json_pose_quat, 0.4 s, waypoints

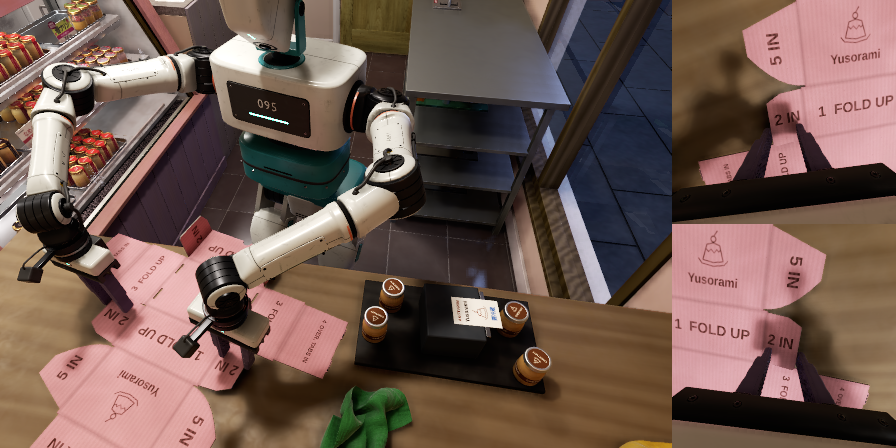R 573 -154 30, 0 10 -100, 1 -100 -10, 45. L 570 145 30, 0 -10 -100, 1 -100 10, 44. Base. Camera 811 452 767, -63 -27 -73, -40 91 1
{"right": {"position": [0.573, -0.154, 0.030], "rotation": [0.049, -0.999, -0.004, 0.000], "gripper": 0.045}, "left": {"position": [0.570, 0.145, 0.030], "rotation": [0.048, 0.999, 0.006, 0.001], "gripper": 0.044}, "base": [0.000, 0.000, 0.000]}

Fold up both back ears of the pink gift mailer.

{"right": {"position": [0.572, -0.151, 0.040], "rotation": [0.053, -0.999, -0.005, 0.000], "gripper": 0.044}, "left": {"position": [0.570, 0.142, 0.039], "rotation": [0.052, 0.999, 0.005, 0.002]}}
